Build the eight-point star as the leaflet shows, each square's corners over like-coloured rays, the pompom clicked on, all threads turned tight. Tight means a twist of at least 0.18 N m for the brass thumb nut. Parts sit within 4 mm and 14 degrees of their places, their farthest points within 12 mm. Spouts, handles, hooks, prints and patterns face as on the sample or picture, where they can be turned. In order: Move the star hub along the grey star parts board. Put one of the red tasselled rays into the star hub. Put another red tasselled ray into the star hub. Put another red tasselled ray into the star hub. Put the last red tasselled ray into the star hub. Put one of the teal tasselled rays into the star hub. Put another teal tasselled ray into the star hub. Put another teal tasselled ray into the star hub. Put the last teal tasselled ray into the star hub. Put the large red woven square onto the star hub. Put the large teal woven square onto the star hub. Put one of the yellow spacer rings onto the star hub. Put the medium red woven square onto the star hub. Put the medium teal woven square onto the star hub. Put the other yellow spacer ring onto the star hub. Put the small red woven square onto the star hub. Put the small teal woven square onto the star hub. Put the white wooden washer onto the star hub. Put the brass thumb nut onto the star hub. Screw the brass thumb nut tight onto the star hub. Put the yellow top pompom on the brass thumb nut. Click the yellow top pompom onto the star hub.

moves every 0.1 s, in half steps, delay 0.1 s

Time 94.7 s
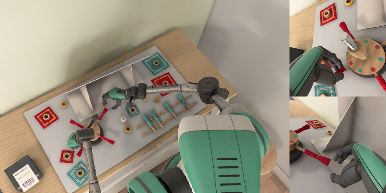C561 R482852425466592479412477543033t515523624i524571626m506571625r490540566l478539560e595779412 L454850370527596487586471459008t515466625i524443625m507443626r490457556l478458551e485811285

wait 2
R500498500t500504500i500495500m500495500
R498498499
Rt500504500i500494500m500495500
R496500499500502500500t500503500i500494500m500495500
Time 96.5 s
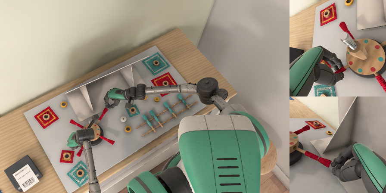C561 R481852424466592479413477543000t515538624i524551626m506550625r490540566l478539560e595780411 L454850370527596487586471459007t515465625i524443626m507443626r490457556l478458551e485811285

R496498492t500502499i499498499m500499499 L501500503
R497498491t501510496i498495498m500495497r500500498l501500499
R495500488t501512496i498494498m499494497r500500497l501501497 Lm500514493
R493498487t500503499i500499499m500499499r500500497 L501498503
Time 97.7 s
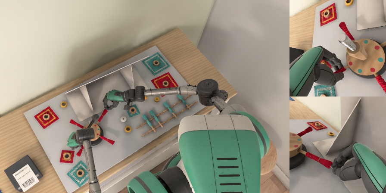C561 R480852421466592479413478544000t515540624i523549624m506549625r490541560l479540555e595782410 L454850371527596487586471459007t515465625i523443626m507443626r490457556l478458551e485811285

R495498490 L503498503t507469486m498517491
R495498488 L503498505
R494496486i501500500 Li498514495
R493496483 L504498508m497517490
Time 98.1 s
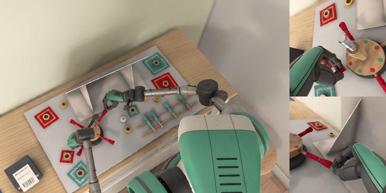C561 R479851421466592479413478544000t515540624i523549624m506549625r490541560l479540555e595782410 L454850371527596487586470459007t515465625i524443626m508443626r490457556l478458551e485811285

R491498482t500503499 L506498508
R491498482 L507500511i497513494m499516491
R493498483 L506500508t510468485m504513494
R493498481 L506500508
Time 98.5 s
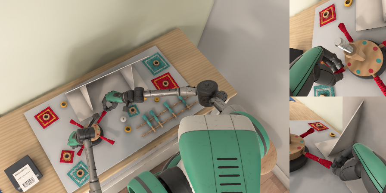C561 R478851419466592479413478544000t515540624i523548624m506549625r490541560l479540555e595783410 L454850372527596487586470459007t513465625i525444626m506444625r490457556l478458551e485811286

R493498483 L504498508t509469486m498517491
R493498483i500501501 L504498508
L504498508
Lm503514493
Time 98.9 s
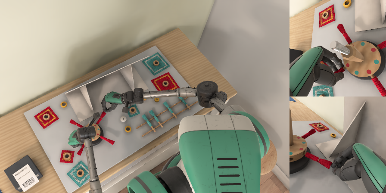C561 R478851418466592479413478544000t514540624i523548624m506549625r490541560l479540555e595784409 L455850373527596487586471459007t516465625i525443625m502444626r490457556l478458551e485811287

hold
hold
R497498491 Lt505465482i495516493m500518489
Lt506459477i494520491m498522487
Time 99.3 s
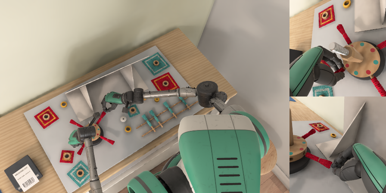C561 R478851418466592479413478544000t514540624i523548624m506549625r490541560l479540555e595784409 L455850373527596487586470459007t517465625i525443625m506443626r490457556l478458551e485811287

L503498505t506458477
R495498490 L504498508t507458476
L505498510
hold
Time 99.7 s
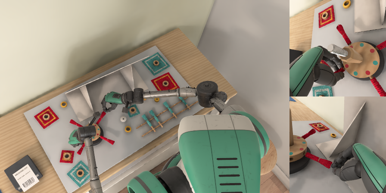C561 R478851418466592479413478544000t514540624i523548624m506549625r490541560l479540555e595784409 L455850374526596487586471459006t516465624i526444625m507444626r490457556l478458551e485811288

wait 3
L505498506
R495498488 L506498508
L508498509
hold
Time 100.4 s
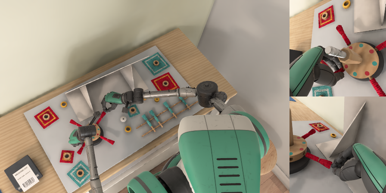C561 R478851418466592479413478544000t514540624i523548624m506549625r490541560l479540555e595784409 L455850374526596487587471460006t516465624i526444625m507443626r490457556l478458551e485811288

hold
R498496493 L503498503t503477491i497510496m499512494
R499496497 L501498498t501500500i500501500m500501500
R503494503 Lt500501500i500499500m500499500
R506490506t500503499i501501500 L501496498t500501500i500498500m500498500
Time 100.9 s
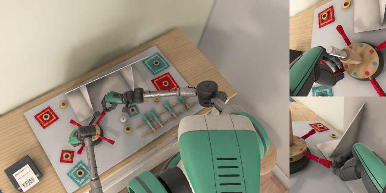C561 R478850418466592479413478544000t514540624i523548625m506549625r490541560l479540555e595783409 L455850374526596487587471459008t516466625i526443626m507443626r490457556l478458551e485811288

R511476504t500498500i501505501m500504500r500500501l500499501 L501486498t500501499i500498499m500498499
R516466497t500490500i502512501m500512500r500500503l501499503 L498470493t500502499i500498499m500498499
R524456489502498501500t500485500i501517501m500516500r500500504l500499504 L493450483t500506499i500493499m499492499r500502504l500502502
R536454484503494499500i500514500m500514500l500499504 L488436471500502500500t500507500i499491500m499491500l500501502
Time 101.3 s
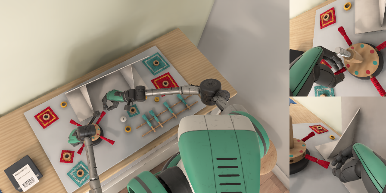C561 R480845418465591479413477544007t515535624i525557626m506557625r490541562l479539557e598782411 L455846373527596487586471459014t516469624i526440625m507440625r490457556l478458551e485811288

R551464491505486497500r500500502l500500502 L498436466502508501500i498493500r500502507l501502505
R566478498507478498500r500500502e554452529 L520446469504520499500i498497501m500498500l500500504
R584494505509472499500t500500501i499500500e559438531 L558462474508538500500r500500504l500501502e497496449
R596498509511466497500e564438524 L592472481513554500500t499500500r500500502l500500502
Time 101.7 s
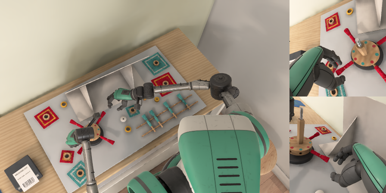C561 R490839416468592479409477535027t515525624i525568626m506567625r490541565l479539559e608776415 L455835367525596488584472453028t516475624i524432625m506432625r490459563l478460556e482809283

R603500511512464495500e572460510 L617478487516566501500i500501500r500500502
R604500510512462495500e581490496 L626480493519574500500
R603500507511462497500e584508487 L628486507519578500500r500500501l500500502
R602500509511462497500 L623492522519578500500
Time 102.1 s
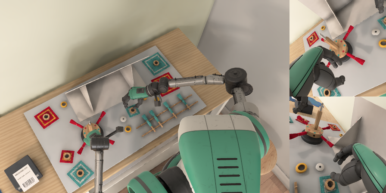C561 R513839419476595481403477508027t515526625i524568626m506568625r490541566l479539559e623768418 L480830364518598489550481416028t515475624i524432626m506432625r490459565l478460558e484809271

R601500511511462497500 L617502543519578500500
R603502511512462495500 L611510560521578500500l501501501
R603502511512462495500 L606518575521578500500
R603500511511464497500 L601522584519576500500
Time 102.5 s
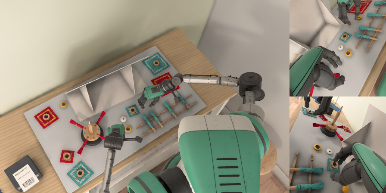C561 R533839420482597485404479481027t515526625i524568626m506568625r490541566l479539559e638769414 L503831373511599494498494400028t515475624i524432626m506432625r490459566l479461560e484809272

R602500509511464497500 L598524587519576500500
R602502509510464495500 L596522589521576500500
R591502510509466497500e536476486 L596522587521574500500e523504601
R579506508509472497500 L591524583519570500500
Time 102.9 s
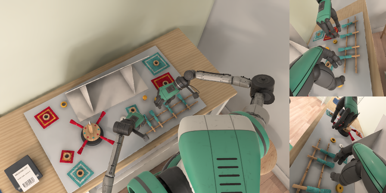C561 R554839422487599490412484456027t515526625i524568626m506568625r490541566l479539559e650766409 L523835391509600501447506415028t515475624i524432626m506432625r490459566l479461560e485811290

R556518507507480498500 L577530570516558501500
R539530504503486497500 L555536553513544500500
R520530502501492498500 L530538530508526500500
R506522500 L512534514
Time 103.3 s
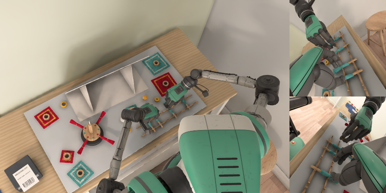C561 R564843424489599493418487445027t515526625i524568626m506568625r490541566l479539559e654764407 L536840403510599507422512439028t515475624i524432626m506432625r490459566l479461560e491810307

R500510500 L503520503
hold
R501500498
hold
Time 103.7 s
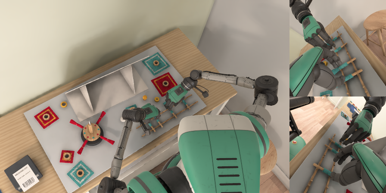C561 R565846424490599492418487444027t515526625i524568626m506568625r490541566l479539559e653765407 L538845404510599508419513443028t515475624i524432626m506432625r490459566l479461560e492811309

hold
Re501510496
Re505520491
Re506526487
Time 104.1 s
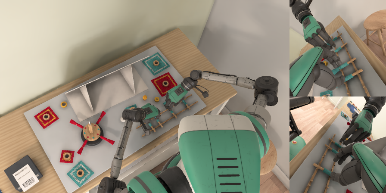C561 R565846424490599492418487444027t515526625i524568626m506568625r490541566l479539559e653766407 L538845404510599508419513443028t515475624i524432626m506432625r490459566l479461560e492811309

Re504526489 L500500500500502500500
Re504526487
Re502530486
Re503532484
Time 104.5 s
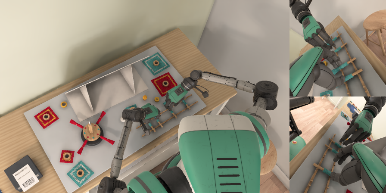C561 R565846424490599492418487444027t515526625i524568626m506568625r490541566l479539559e654771405 L538845404510599508418513444028t515475624i524432626m506432625r490459566l479461560e492811309

Re501532484
Re500534481
hold
R500502500e499516491
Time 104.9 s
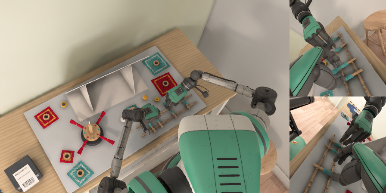C561 R565846424489599493418487444027t515526625i524568626m506568625r490541566l479539559e655778401 L538845404510599508418513444028t515475624i524432626m506432625r490459566l479461560e492810309

hold
hold
hold
R501502498 L500500500
R501512498 L498512499
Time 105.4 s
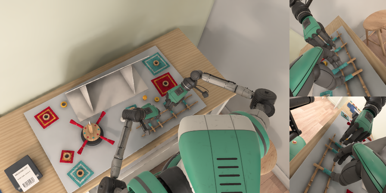C561 R565846424489599493418487444027t515526625i524568626m506568625r490541566l479539559e655780400 L538845404510599508418513444028t515475624i524432626m506432625r490459566l479461560e492810309

R501524496 L496526499498500499500
R501538496501500498500 L494542498
R501546496t500505500i500496500m500498501 L496548501t500498500i500504500m500503500
R501542498t500507500i500494500m500496501 L498546499t500496500i500506500m500505500
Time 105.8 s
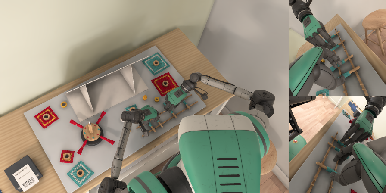C561 R565852423490599493418488444027t515526625i524567626m506568625r490541566l479539559e654781399 L537851404511599507418513443028t515475624i524432626m506432625r490459566l479461560e493811309

R501532498i500493499m500495500 L500534500500498500500t500496500i500506500m500505500
R502518501t500506500i500493500m500494500 L501518498t500496500i500506500m500505500
Rt500506500i500494500m500494500 L500506500t500496500i500506500m500505500
R500500500t500506500i500495500m500495500 Li500506500m500505500
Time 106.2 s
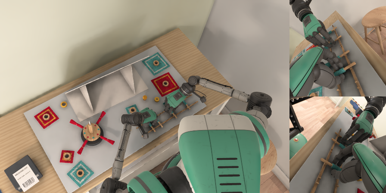C561 R565857423490599493418488444012t515534625i524560626m506561626r490541566l479539559e652785399 L537857404511599507419513443016t515470624i524440626m506438625r490459566l479461560e494812308

Rt500501499i500499499m500494499 Lt500496500i500507499m500505500
Rt501507497i499496498m500497498 Lt500501500i500502499m500505500
Rt501514495i499493497m500496497r500500497l500500498 Lm500506500
Rt502521493i498490497m499494497 Lt500494499i499504499m500501499l500500499
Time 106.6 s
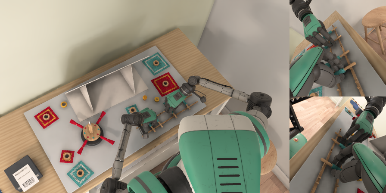C561 R565857423490599493418488444009t515534625i524558625m506558625r490541566l479539559e652785399 L537857404511599507419513443011t515469625i524444626m506444626r490459566l479461560e494812308

Rm499493497l501500497 Lt501487497i498507498m499503497r500500498l500500498
R500498500m499492497r500500497 L498498499t502481494i498510497m499506496r500500497l501500497
R500490500i498489496l501501498 L498484499m499508496r500500497
R498478499r499500497l500500498 L498468499t502482494i498511496r500500497l501499497
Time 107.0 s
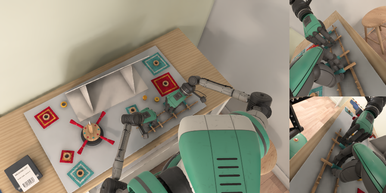C561 R565857423490599493418488444008t515536625i524558626m506559625r491541562l479539556e652785399 L537857404511599507419513443008t515467624i524444626m506444625r490460563l479461557e494812308

R498458499 L495444496500498500500i497511496r500500497
R494444498500504500500m500492496r500500497l500500498 L485430487500494500500r500500497l500500498
R481442494499514497500 L462438467502486501500r500500497l500500498
R464452487498524493500r500501497l500501498 L439458447503478499500
